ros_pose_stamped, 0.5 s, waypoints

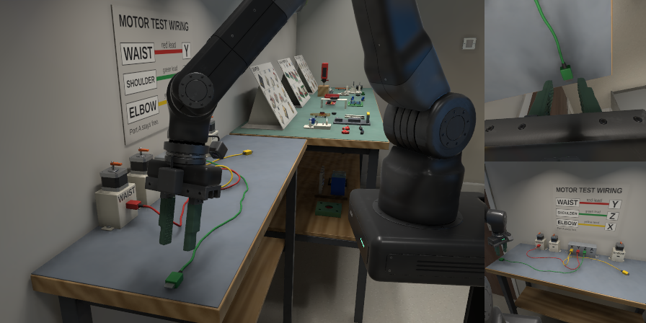R 490 212 68, 9 24 -97, -93 36 0, 35. Camera 332 744 362, 10 -95 -29, -99 -10 -1
pose: {position: {x: 0.4899, y: 0.2117, z: 0.0682}, orientation: {x: -0.563, y: 0.816, z: 0.074, w: 0.107}}
gripper: {position: 0.0350}

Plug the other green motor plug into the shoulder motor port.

pose: {position: {x: 0.4936, y: 0.2261, z: 0.0164}, orientation: {x: -0.634, y: 0.762, z: 0.083, w: 0.102}}
